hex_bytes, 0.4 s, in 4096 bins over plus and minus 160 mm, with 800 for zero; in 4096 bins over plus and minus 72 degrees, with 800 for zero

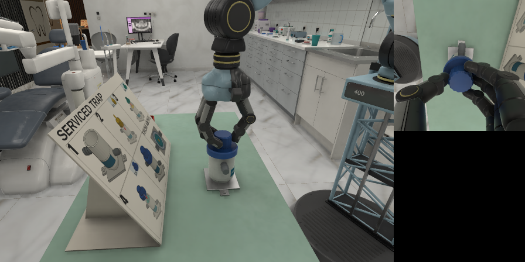R 66 284 543, 0 100 0, -100 0 -8, 42, tips 0 -31 175, 30 17 175, 0 35 178, -30 18 175. Camera 1245, 0 45 89, 100 1 0

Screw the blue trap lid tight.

7FF8008047FE7FDC8DD1C800800800800800800800800800800800800
